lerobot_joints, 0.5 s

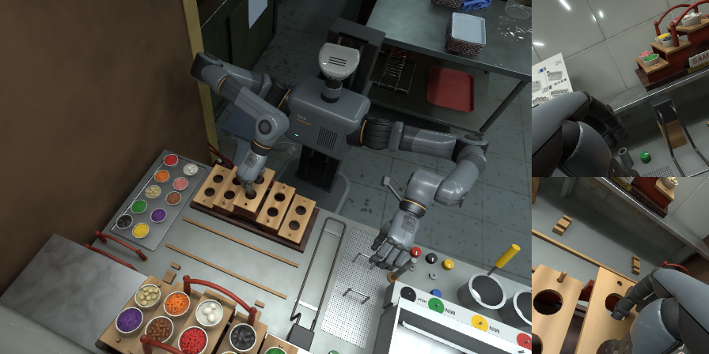R joints 118 72 -83 129 90 -86 93, 493 -70 942, -2 1 -100, 98 -18 -2, 9, tips 16 28 124, 25 63 125, 6 44 68, -13 41 60. L joints 125 118 -100 109 -87 50 -145, 551 346 1021, 44 -19 -88, -89 -21 -41, 36, tips 17 -20 124, 26 -73 125, 6 -73 125, -15 -73 121. Torso joints 388. Base. Camera 980 220 1869, -49 -25 -84, -49 87 3
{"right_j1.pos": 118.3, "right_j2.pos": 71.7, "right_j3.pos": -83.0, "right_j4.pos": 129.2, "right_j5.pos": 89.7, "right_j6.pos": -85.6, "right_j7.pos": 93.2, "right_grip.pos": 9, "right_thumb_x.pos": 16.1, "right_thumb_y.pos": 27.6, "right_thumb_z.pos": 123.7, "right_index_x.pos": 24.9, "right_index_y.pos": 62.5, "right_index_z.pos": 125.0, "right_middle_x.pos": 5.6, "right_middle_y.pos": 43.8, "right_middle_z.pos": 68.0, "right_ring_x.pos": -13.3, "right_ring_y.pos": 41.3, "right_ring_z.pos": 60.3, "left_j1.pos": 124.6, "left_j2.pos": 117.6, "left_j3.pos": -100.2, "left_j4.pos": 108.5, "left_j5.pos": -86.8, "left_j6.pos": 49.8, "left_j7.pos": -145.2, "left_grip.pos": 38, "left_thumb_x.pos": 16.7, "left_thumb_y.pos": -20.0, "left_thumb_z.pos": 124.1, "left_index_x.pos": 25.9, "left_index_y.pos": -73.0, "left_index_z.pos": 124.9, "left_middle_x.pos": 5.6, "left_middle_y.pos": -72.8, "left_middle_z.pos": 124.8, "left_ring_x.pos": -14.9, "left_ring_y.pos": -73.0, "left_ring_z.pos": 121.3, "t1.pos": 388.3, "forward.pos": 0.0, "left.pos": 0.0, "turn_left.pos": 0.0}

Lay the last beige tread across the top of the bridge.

{"right_j1.pos": 116.4, "right_j2.pos": 71.7, "right_j3.pos": -84.2, "right_j4.pos": 131.2, "right_j5.pos": 86.8, "right_j6.pos": -84.4, "right_j7.pos": 95.5, "right_grip.pos": 0, "right_thumb_x.pos": 17.3, "right_thumb_y.pos": 33.5, "right_thumb_z.pos": 122.6, "right_index_x.pos": 24.0, "right_index_y.pos": 57.5, "right_index_z.pos": 123.8, "right_middle_x.pos": 5.6, "right_middle_y.pos": 43.8, "right_middle_z.pos": 67.9, "right_ring_x.pos": -13.2, "right_ring_y.pos": 41.3, "right_ring_z.pos": 60.2, "left_j1.pos": 124.6, "left_j2.pos": 117.7, "left_j3.pos": -100.2, "left_j4.pos": 108.5, "left_j5.pos": -86.8, "left_j6.pos": 49.8, "left_j7.pos": -145.2, "left_grip.pos": 38, "left_thumb_x.pos": 16.8, "left_thumb_y.pos": -20.1, "left_thumb_z.pos": 124.1, "left_index_x.pos": 25.6, "left_index_y.pos": -73.5, "left_index_z.pos": 124.9, "left_middle_x.pos": 5.6, "left_middle_y.pos": -72.9, "left_middle_z.pos": 124.8, "left_ring_x.pos": -15.1, "left_ring_y.pos": -72.8, "left_ring_z.pos": 121.4, "t1.pos": 388.3, "forward.pos": 0.0, "left.pos": 0.0, "turn_left.pos": 0.0}
